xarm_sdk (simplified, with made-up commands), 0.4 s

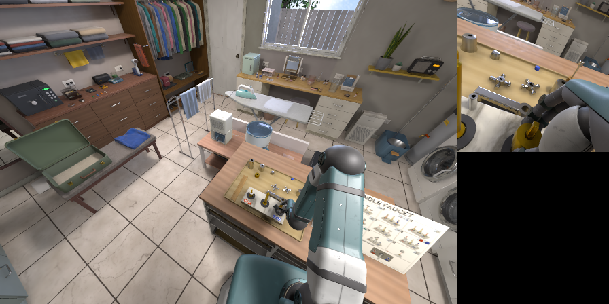R 480 30 82, 14 32 -94, 91 -42 -1, 27, tips 15 24 124, 24 65 125, 6 67 126. Base. Camera 17 199 941, 66 22 -72, 32 -95 0
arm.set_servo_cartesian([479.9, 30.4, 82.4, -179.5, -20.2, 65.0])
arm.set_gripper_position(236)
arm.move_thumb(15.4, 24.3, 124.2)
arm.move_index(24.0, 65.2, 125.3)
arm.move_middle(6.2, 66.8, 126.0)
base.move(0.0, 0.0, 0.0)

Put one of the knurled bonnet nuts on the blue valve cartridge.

arm.set_servo_cartesian([477.9, 28.9, 82.2, -179.5, -20.1, 64.9])
arm.set_gripper_position(104)
arm.move_thumb(16.7, 40.2, 120.4)
arm.move_index(22.8, 58.5, 123.4)
arm.move_middle(5.7, 58.9, 123.5)
